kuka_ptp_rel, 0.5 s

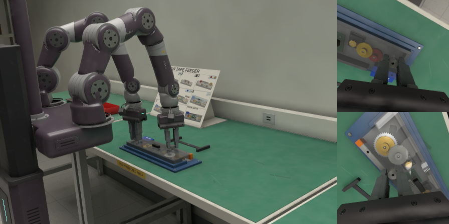R joints -6 23 39 101 1 17 -60, 394 -155 55, 0 0 -100, -90 43 0, 20. L joints -27 24 37 102 -1 17 41, 356 41 54, -1 0 -100, -24 97 1, 21. Torso joints 732. Base. Camera -441 -1244 527, 59 77 -24, 78 -62 -6

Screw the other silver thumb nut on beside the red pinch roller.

R: PTP_REL {A1 -0.21, A2 0.30, A3 -0.26, A4 -0.16, A5 -0.66, A6 0.19, A7 60.49}
R: GRIP(0.0)
L: PTP_REL {A1 0.12, A2 0.25, A3 -0.27, A4 0.01, A5 0.73, A6 -0.02, A7 -55.80}
L: GRIP(10.9)
